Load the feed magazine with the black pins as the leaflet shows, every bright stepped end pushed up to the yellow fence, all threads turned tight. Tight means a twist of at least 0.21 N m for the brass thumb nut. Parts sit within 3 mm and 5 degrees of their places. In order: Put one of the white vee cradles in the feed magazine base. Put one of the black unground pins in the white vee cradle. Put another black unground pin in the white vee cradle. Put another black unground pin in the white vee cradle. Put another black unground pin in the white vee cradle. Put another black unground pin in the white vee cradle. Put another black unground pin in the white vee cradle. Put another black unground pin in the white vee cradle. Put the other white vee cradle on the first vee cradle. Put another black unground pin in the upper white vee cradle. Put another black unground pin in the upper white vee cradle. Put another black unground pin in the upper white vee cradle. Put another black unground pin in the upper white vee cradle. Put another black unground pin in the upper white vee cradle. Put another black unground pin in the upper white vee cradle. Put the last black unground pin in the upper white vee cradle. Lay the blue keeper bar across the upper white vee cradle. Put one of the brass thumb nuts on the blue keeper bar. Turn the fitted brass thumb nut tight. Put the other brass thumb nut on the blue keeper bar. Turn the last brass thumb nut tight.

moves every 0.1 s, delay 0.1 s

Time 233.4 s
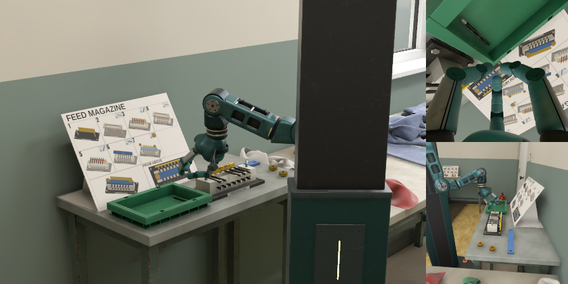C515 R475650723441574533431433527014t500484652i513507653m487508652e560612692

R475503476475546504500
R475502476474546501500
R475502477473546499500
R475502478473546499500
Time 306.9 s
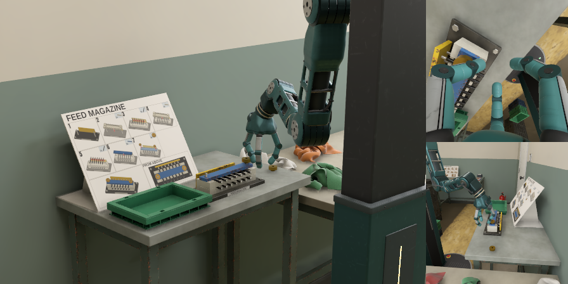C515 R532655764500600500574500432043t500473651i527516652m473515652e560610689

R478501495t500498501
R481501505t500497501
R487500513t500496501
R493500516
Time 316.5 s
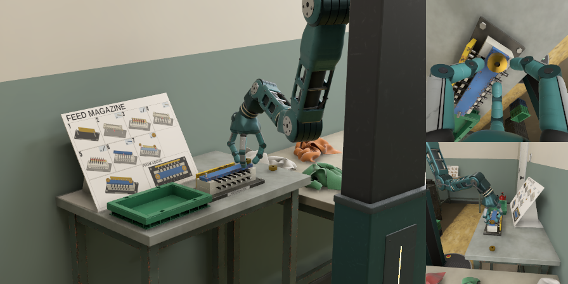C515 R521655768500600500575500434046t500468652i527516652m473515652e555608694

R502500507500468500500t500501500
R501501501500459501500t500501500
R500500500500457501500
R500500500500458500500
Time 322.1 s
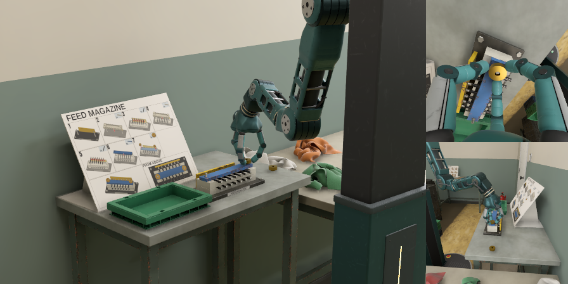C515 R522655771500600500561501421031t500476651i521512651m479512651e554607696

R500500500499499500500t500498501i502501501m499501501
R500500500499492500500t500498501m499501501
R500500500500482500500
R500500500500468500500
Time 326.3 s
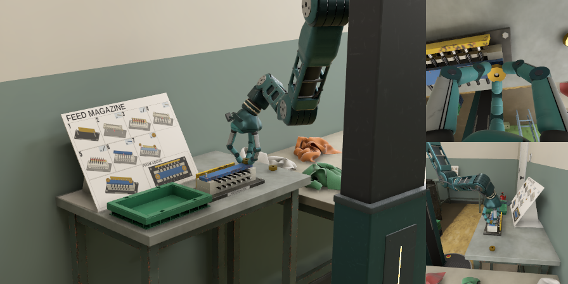C515 R522655772500600500599500512023t500481651i516509651m481511652e555601710

Rt500498500i501501500m499501500
R500500498i501501499
Rt500497500i501501499m497502500
Ri501501499
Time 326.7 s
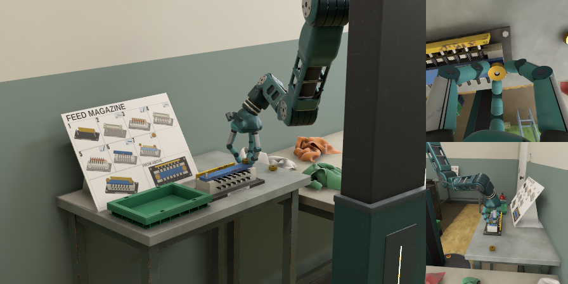C515 R522655771500600500599500511029t500478651i520511652m480512652e555601709

Rt500499499
R500500500
Rt500501500
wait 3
Rt500500501i500500501m502499500
Rt500505501i495497501m507496500
Rt500509501i492495501m510494500
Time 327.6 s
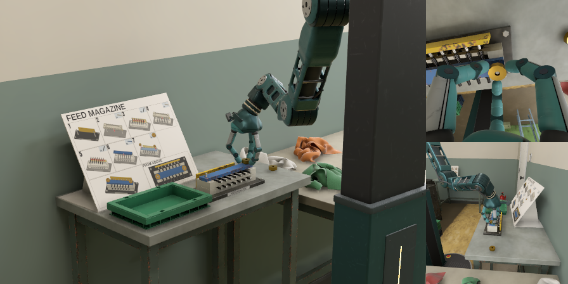C515 R522655771500600500599500511032t500477651i521512651m478513652e555601709

Rt500504498i494497497m506496497
Rt500509494i486492492m513493492
Rt500514491i481489487m518489487
Rt500514493m517490490
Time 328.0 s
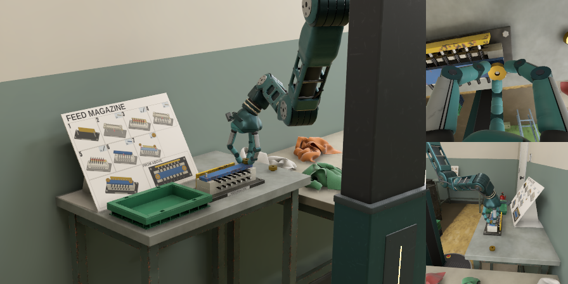C515 R522655771500600500599500511024t500480652i518511652m483510652e555601709

Rt500513494i482490490
R500499499500502500500i483490490
R500499499500511500500
R500499499500522500500
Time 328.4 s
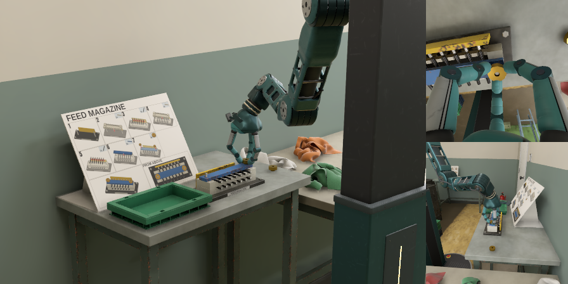C515 R522655771500600500599500511023t500481651i518510651m483510651e555601709

R500499499500528500500t500515493i480488488m519489489
R500499500501529500500t500518491i478487486m521488487
R499499500501529500500t500521489i476486485m523487485
R499499501501528500500i476485484
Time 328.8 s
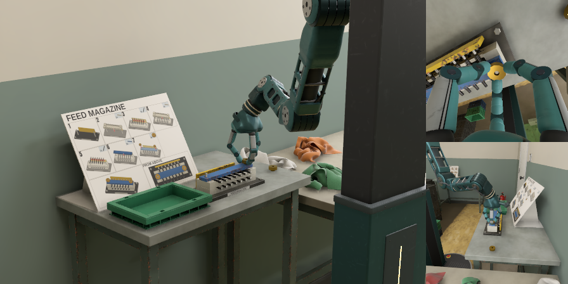C515 R522655771500600499597500477022t500480651i517510651m484509651e555604703

R500499501500519500500i475485483
Rt500518490i474484483
hold
hold
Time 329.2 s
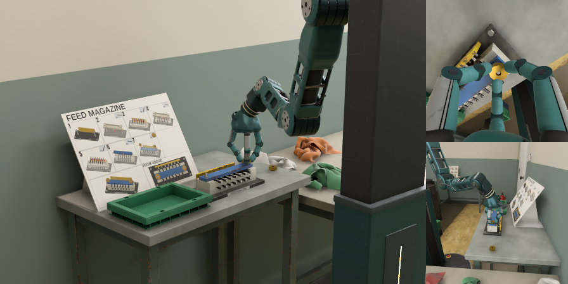C515 R521655771500600500588500453022t500482651i519511651m484509651e555606700

Rt500509496i486491493m512493494
Rt500501500i499500500m501500500
Rt500499500i501500500m499500500
Rt500499500i501501500m499501500
Rt500499499i501501499m499501499
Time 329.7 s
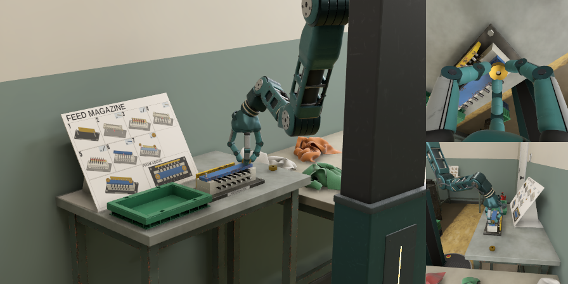C515 R521655771500600500588500453025t500480652i520512652m483510651e555606700

Rt500498499i502501499m498501499
Rt500498499i502501500
hold
hold
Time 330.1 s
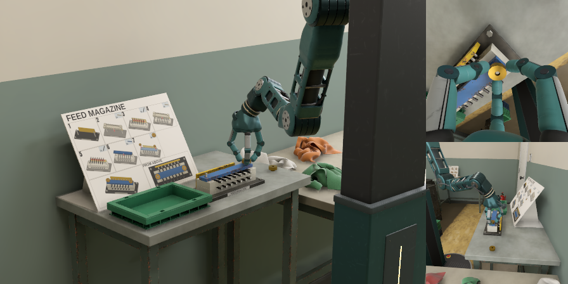C515 R522655771500600500588500452030t500477651i522513651m481511651e555606700

Rt500498501m498501501
Rt500497501m497502501
Ri501501501m497502502
Rt500498501
R500499500t500497501i503502501m497502501
R500496500t500497501
R503492503500501499500
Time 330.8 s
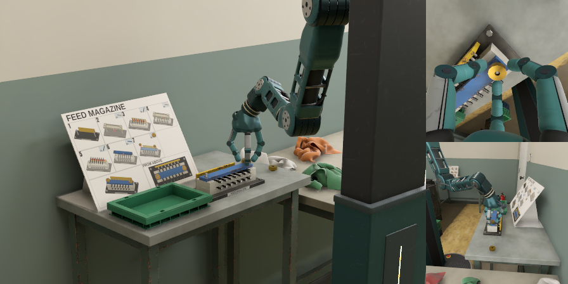C515 R522655771500600500588500452038t500472652i524514653m476514653e555606700

R506489507500504499500
R512488516500508500500
R520489526500512500500
R527494536500516500500
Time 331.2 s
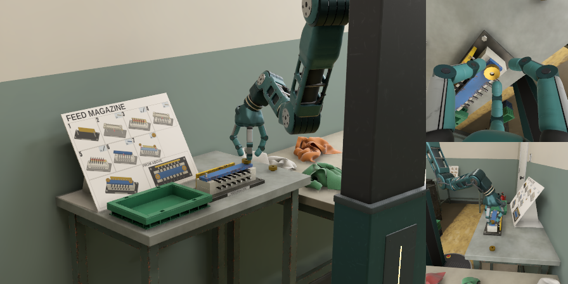C515 R525650775500600500584500446041t500471653i525515653m475514653e556605702

R532501541500519500500
R533508542500520500500
R530515539501519500500
R525520533501516499500
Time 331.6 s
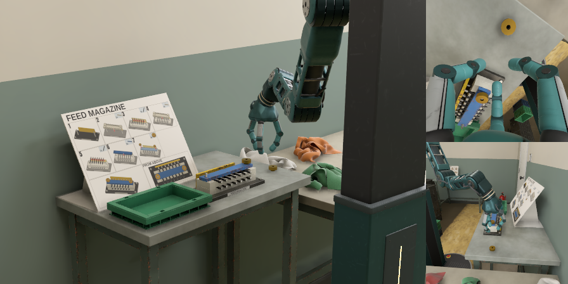C515 R538652792500600499567499426041t500471653i525515653m475514653e558599713

R520523525501512499500
R513520517501508499500
R507514509
R503506504501501500500
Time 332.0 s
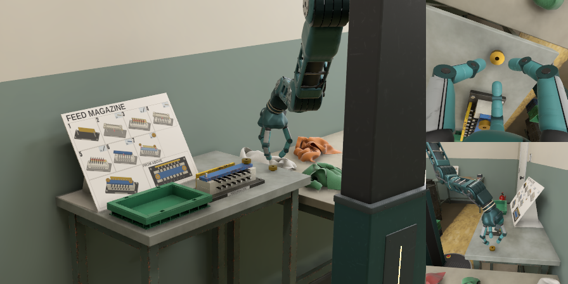C515 R545660801501600499555499416041t500471653i525515653m475514653e560593721

R501503501
hold
hold
hold
R500504500
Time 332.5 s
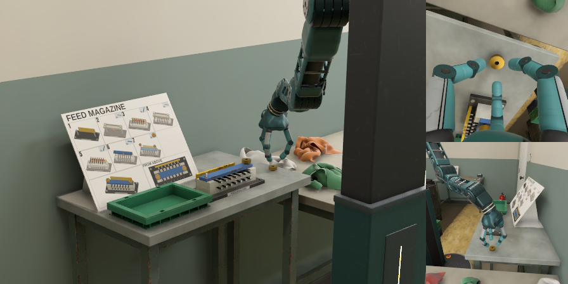C515 R546661802500600500554500416041t500471653i525515653m475514653e560592722

R500508500
R499514499
R499518500
R499518500
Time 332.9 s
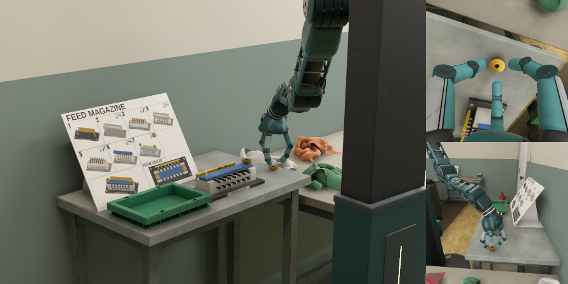C515 R546665802500600500554499416041t500471653i525515653m475514653e560592723

R500513500
R500508500501500500500
R500504500
hold
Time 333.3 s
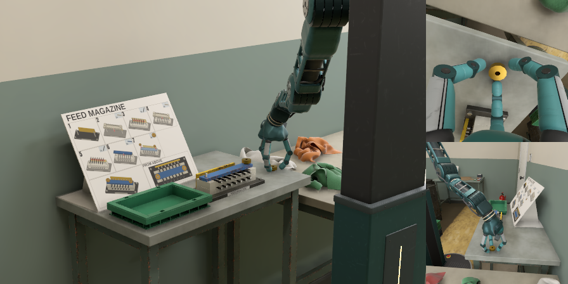C515 R545670802500600500554500416041t500471653i525515653m475514653e560590725

hold
R500500500
hold
Rt500503500i497498500m503498500
Rt500506500i495497500m505497500
hold
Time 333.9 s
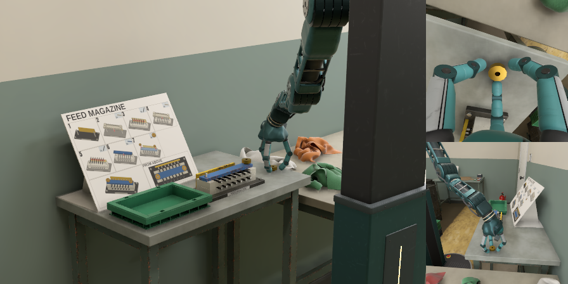C515 R545671802500600500554500416038t500473653i524514653m476514653e560590725

Rt500506500i495497500m505497500
Rt500505500i495497500m505497500
Rt500506498i492495497m508495497
Rt500511495i485491492m515491492
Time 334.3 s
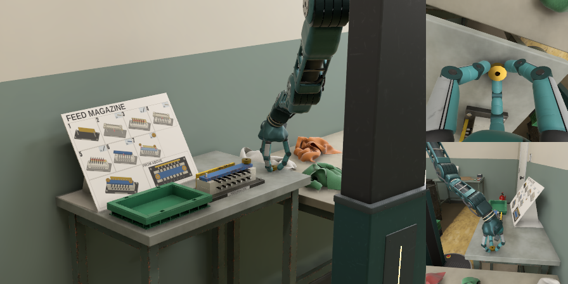C515 R545671802500600500554500416026t500479653i519511653m481511653e560590725

Rt500509495i488493493m512493493
Rt500508496i489494494m511494494
hold
Rt500511495i485491492m515491492
Rt500514494i482490490m517490490
Rt500514493i481489489m518489489
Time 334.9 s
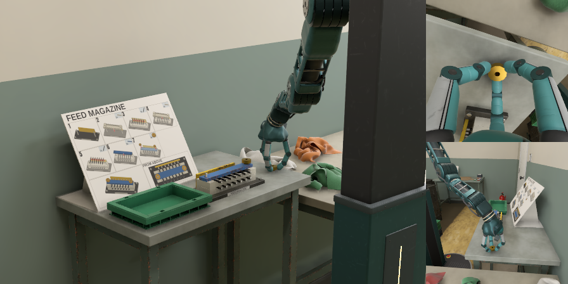C515 R545671802500600500554500416023t500480652i518510652m483510652e560590725

Rt500514493
R500498500
R500496500t500515493i480488488m519489489
R501491497500499500500
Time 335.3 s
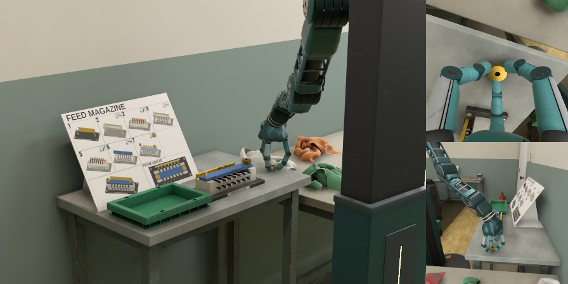C515 R545670802500600500554500416023t500481651i518510652m483510651e560590725

R501485492500497500500
R503480483500494500500
R505477472500490500500
R506477461499485500500
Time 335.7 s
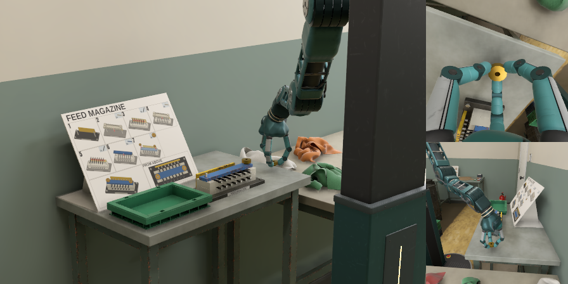C515 R546665799500600501558500418023t500481652i518510652m483510651e561595719

R503478453499480500500
R495482451499475500500
R485486451499470500500
R473491454499466500500
